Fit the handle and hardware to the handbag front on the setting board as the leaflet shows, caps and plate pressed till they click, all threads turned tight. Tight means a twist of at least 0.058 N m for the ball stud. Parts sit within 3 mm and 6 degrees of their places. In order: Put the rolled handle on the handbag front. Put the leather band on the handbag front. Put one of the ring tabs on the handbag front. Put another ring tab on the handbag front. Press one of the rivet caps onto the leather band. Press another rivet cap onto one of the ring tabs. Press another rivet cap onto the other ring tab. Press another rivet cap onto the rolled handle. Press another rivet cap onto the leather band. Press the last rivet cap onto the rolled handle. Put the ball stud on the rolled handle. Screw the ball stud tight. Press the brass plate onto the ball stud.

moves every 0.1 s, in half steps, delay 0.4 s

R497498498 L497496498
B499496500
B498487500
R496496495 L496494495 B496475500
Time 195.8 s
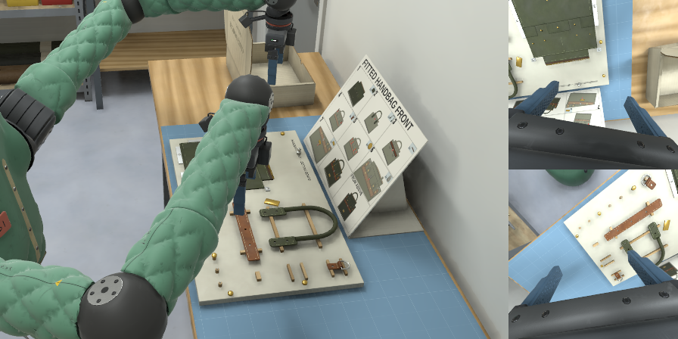C536 R504717529500600500519500598110e461679412 L524719661500600500519500598110e418699722

B494464500
B493453500
B492444500
B491440499
B490437499
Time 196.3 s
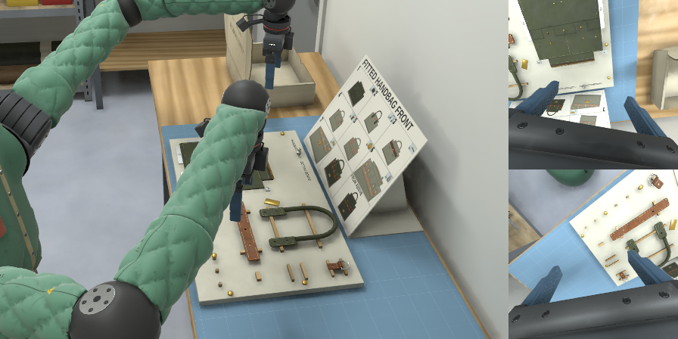C536 R500717517500600500519500598110e457679401 L519719649500600500519500598110e415698712

B490437499
B491441499
B492447499
B493456499
B495466499
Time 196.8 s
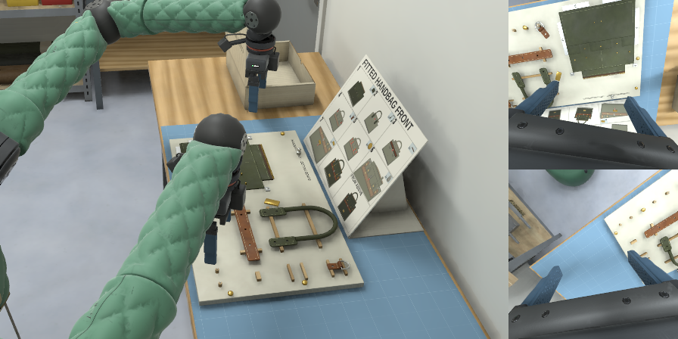C536 R489717485500600500519500598110e446679371 L508718617500600500519500598110e405699682

B497478500
B498491500
hold
hold
hold
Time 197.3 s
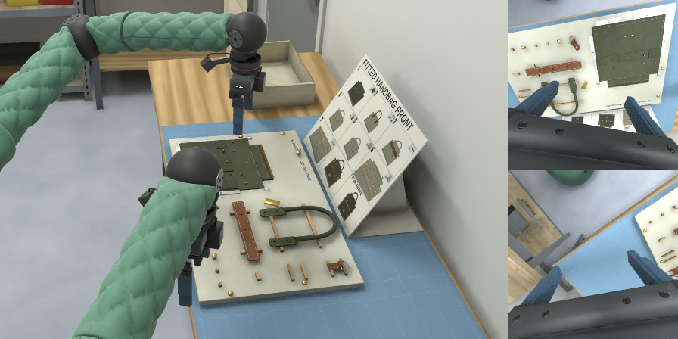C536 R483717468500600500519500598110e439679352 L502718599500600500519500598110e398699661

hold
hold
hold
hold
hold
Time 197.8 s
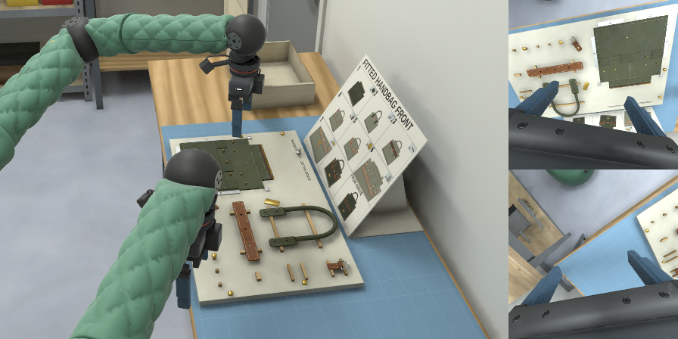C536 R483717467500600500519500598110e438679350 L502719599500600500519500598110e398699661

hold
L506510484500494500460
L515526469500488500460e529496488
L528544454500486500460
L536558442501486498460
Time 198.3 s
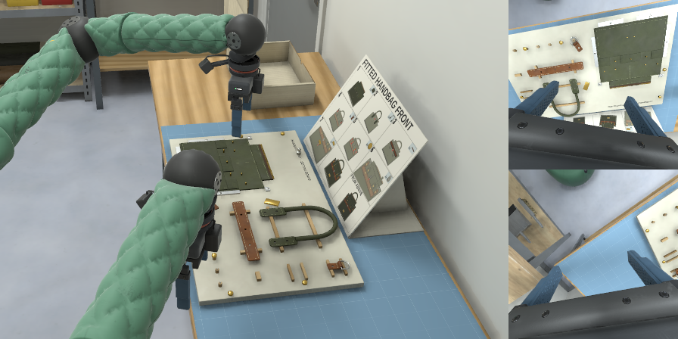C536 R483717468500600500519500598110e438679350 L503719599500600500518500598110e397699661

L539562437501486498470
L539562437500486500500
L539564437498486499500e557470466
L539562437498486499500
L538560439499486497500
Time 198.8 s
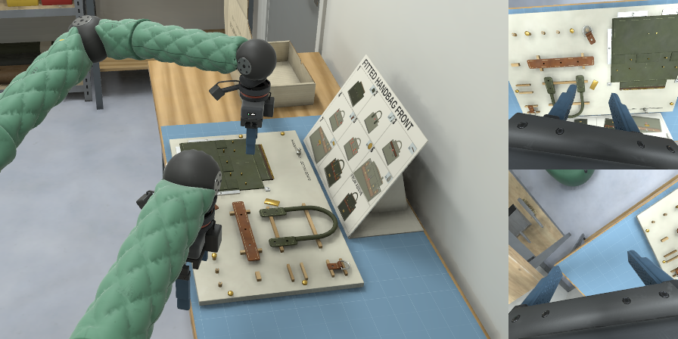C536 R483718468500600500519500598110e438679350 L511732587500600501507499600044e406696657

L539562437499488497500
L539564434500488500500e573480448
L538560439500486500500
L532548449499488497500e560510461
L524536456499490497500e552536472
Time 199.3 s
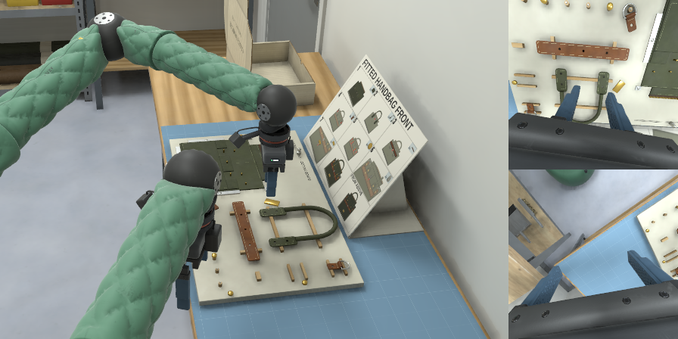C536 R483717468500600500519500598110e438679350 L522750570500600500494500600044e421690647

L518522469498492499500e543540478
L513514477500494500500e532522481
L506504487
L500498493
hold
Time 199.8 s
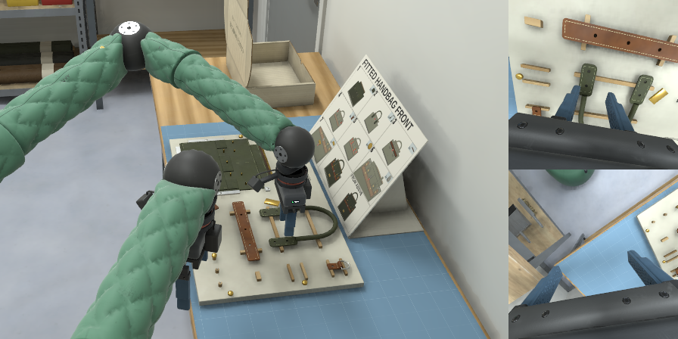C536 R483717468500600500519500598110e438679351 L531764557500600500483500599044e434693639

hold
hold
hold
L497494498
L494492498
hold
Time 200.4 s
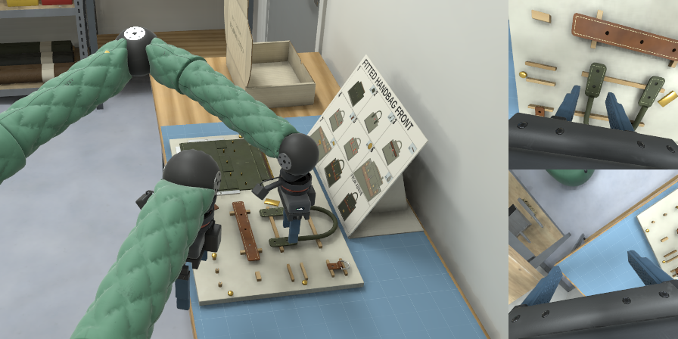C536 R483717468500600500519500598110e438679350 L532765556500600500482500598044e436693637

hold
hold
L501506498
L501516498
L501520498498498499500
L500520500
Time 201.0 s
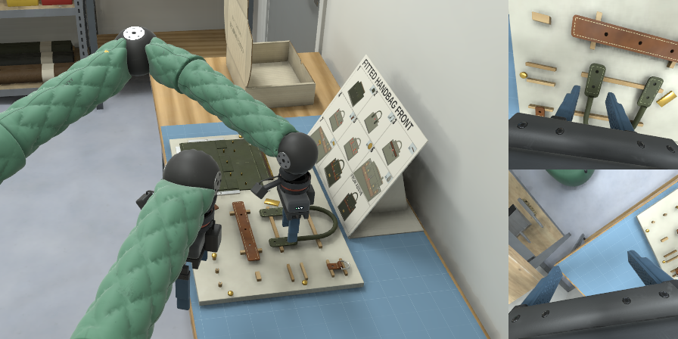C536 R483717468500600500519500598110e438679350 L531764556500600500482500598044e436693638

L498514499
L497508498
L497502498
hold
hold
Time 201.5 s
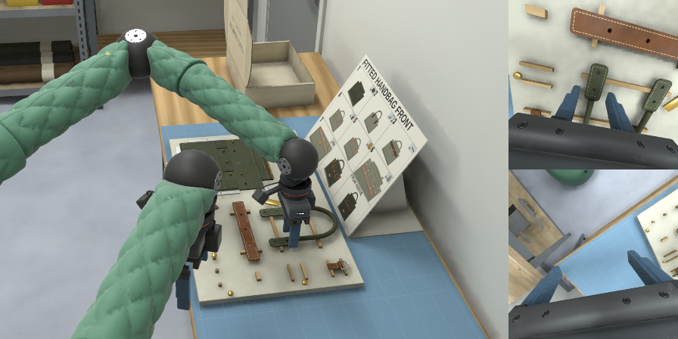C536 R483717468500600500519500598110e438679350 L532770556500600500481500598044e436695638

L498496499500500500460
L498496499500500500460
L498496499501500498460
L498496499501500498460
hold
hold
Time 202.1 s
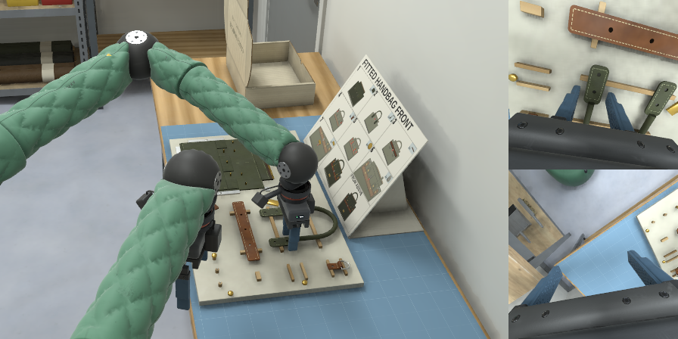C536 R483717468500600500519500598110e438679350 L532771556500600500481500598029e436696638

L497494498
L497482498
L497468501
L493454510e499488497
L486448524e488488507
L475462553e469504525
L462482583e451522542
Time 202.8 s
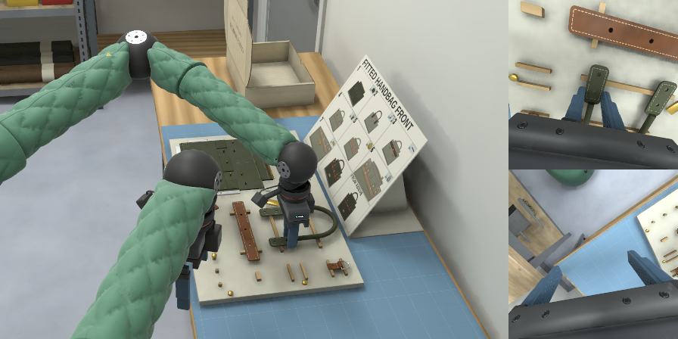C536 R483717468500600500519500598110e438679350 L532769556500600500481500598027e436695638

L456494598e438534550
L456496598e439536546
L457498597e439534541
L459496595
L457496597
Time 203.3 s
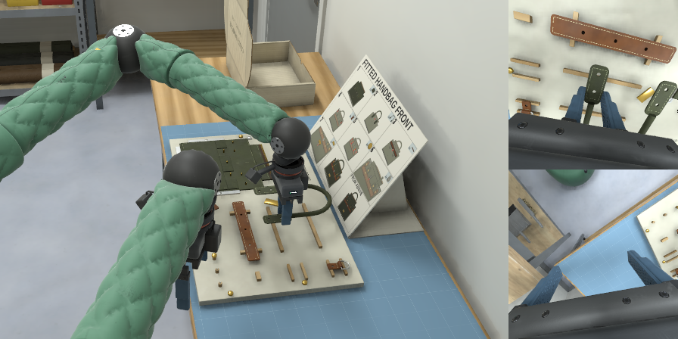C536 R483717468500600500519500598110e438679351 L525760573501600499481501598027e422698648

L455498597
L457500597
L459502595
L464508579
L473516559
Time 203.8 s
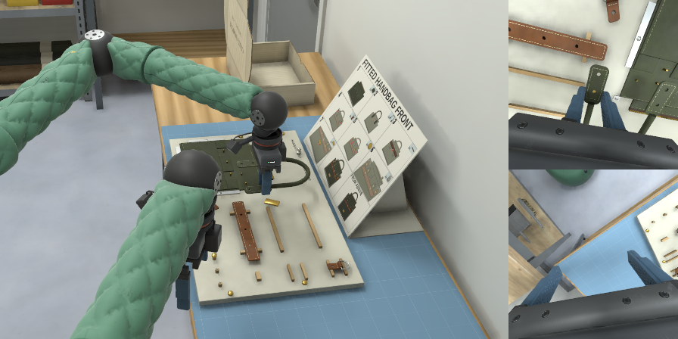C536 R483717467500600500519500598110e438679350 L514761599501600500481501598027e402710661

L483518537
L487516523
L492508512
hold
hold
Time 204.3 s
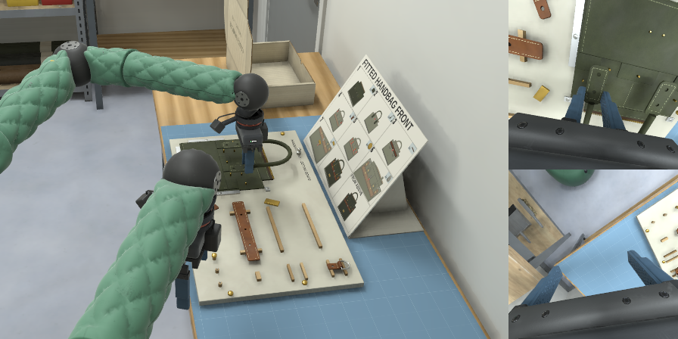C536 R483717468500600500519500598110e438679350 L506764618501600500481501598027e389720666

hold
hold
hold
L498494496
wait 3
L498502499
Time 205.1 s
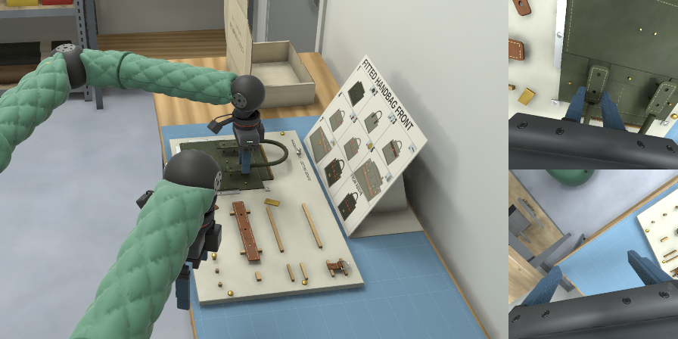C536 R483717468500600500519500598110e438679350 L505766621500600500481500598027e387721666

L497508501499500502500
L497510501
L498506499
L498504499
L497502498
L497502498
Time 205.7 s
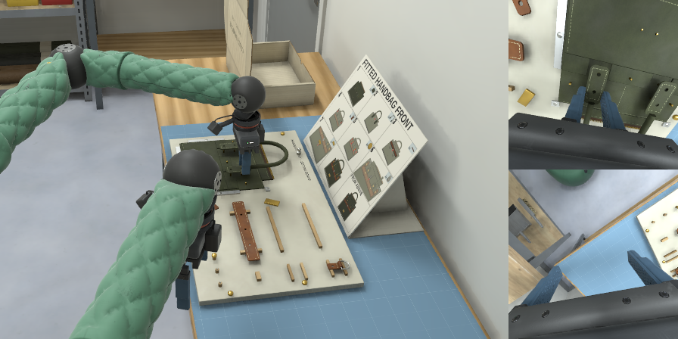C536 R483717468500600500519500598110e438679350 L505768621500600499481501598027e387721666

L498504499
L498506499
L498504499
hold
hold
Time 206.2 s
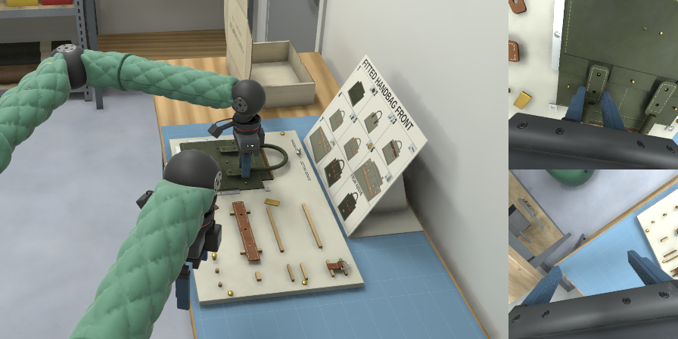C536 R483717468500600500519500598110e438679350 L505770621500600499481501598027e387721666

L497496498
hold
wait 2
L498496499500500500517
hold
hold
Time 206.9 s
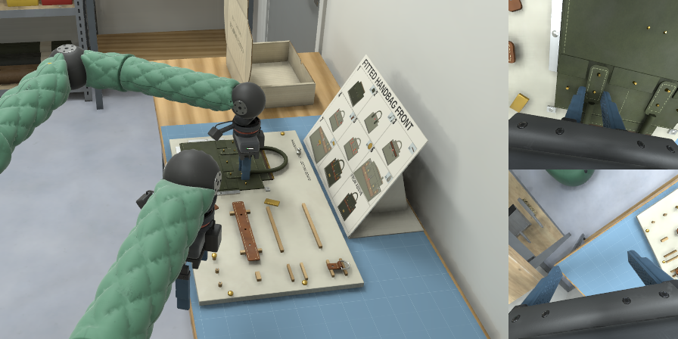C536 R483717468500600500519500598110e438679350 L505771621500600499481501598027e387721666

hold
L498488499
L498476499
L497462493500482500500
L497448486500456500500
L498450463500438500500
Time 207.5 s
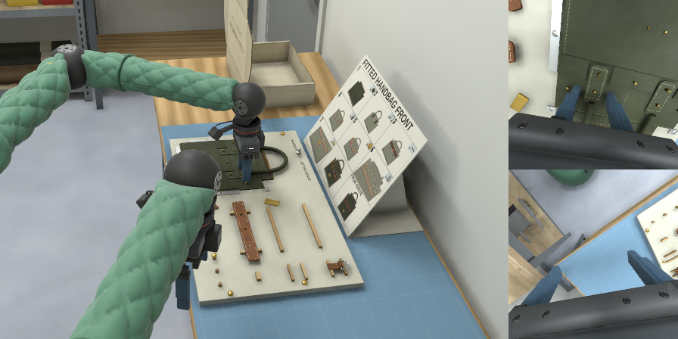C536 R483717468500600500519500598110e438679350 L506771621499600499481501598044e387721666

L500466428501432498500
L499484403502432501500e548460482
L501494397500432500500
L501496393500430500500
L499500396500432500500
